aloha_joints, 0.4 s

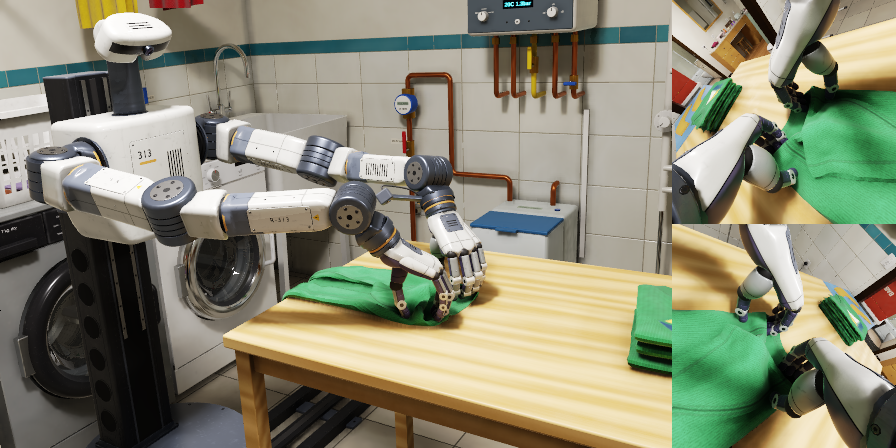R joints 82 4 -68 28 77 -57 -17, 786 -52 817, 1 -1 -100, 80 59 0, 34, tips 15 22 124, 21 72 125, 4 72 125, -13 72 122, -28 74 109. L joints 81 2 -57 24 69 -59 -20, 790 59 817, 0 0 -100, -81 59 0, 34, tips 14 -22 125, 21 -71 125, 4 -71 125, -12 -73 122, -27 -74 109. Torso joints 542. Base. Camera 1324 -1048 1314, -55 78 -28, 83 56 -7
[1.411, 0.029, -1.001, 0.422, 1.201, -1.033, -0.355, 0.35, 0.014, -0.022, 0.125, 0.021, -0.071, 0.125, 0.004, -0.071, 0.125, -0.012, -0.073, 0.122, -0.027, -0.074, 0.109, 1.433, 0.065, -1.192, 0.488, 1.350, -0.992, -0.297, 0.36, 0.015, 0.022, 0.124, 0.021, 0.072, 0.125, 0.004, 0.072, 0.125, -0.013, 0.072, 0.122, -0.028, 0.074, 0.109, 0.542, 0.000, 0.000, 0.000]

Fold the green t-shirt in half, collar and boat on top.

[1.412, 0.016, -0.996, 0.389, 1.208, -1.022, -0.376, 0.29, 0.016, -0.026, 0.124, 0.021, -0.067, 0.125, 0.004, -0.067, 0.125, -0.012, -0.068, 0.122, -0.027, -0.069, 0.109, 1.431, 0.053, -1.187, 0.460, 1.355, -0.985, -0.316, 0.29, 0.015, 0.025, 0.125, 0.021, 0.067, 0.125, 0.004, 0.067, 0.125, -0.013, 0.066, 0.122, -0.028, 0.069, 0.109, 0.542, 0.000, 0.000, 0.000]
